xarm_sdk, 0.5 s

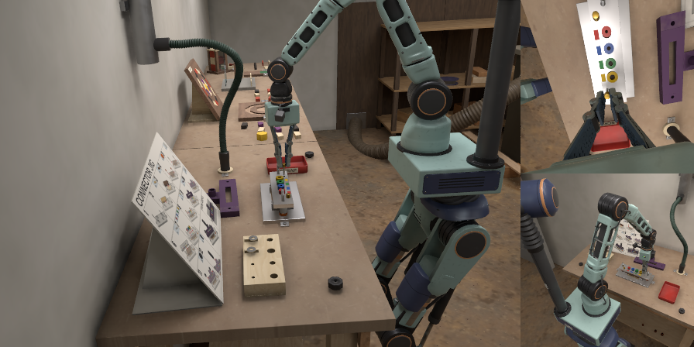R 427 -101 970, 0 0 -100, 99 12 0, 11. Base. Camera 515 1208 1503, -1 -92 -40, -100 3 -5
arm.set_servo_cartesian([427.3, -100.9, 970.0, -179.9, -0.3, 96.9])
arm.set_gripper_position(70)
base.move(0.0, 0.0, 0.0)

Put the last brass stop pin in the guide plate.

arm.set_servo_cartesian([427.8, -101.0, 960.1, -180.0, -0.8, 97.4])
arm.set_gripper_position(47)
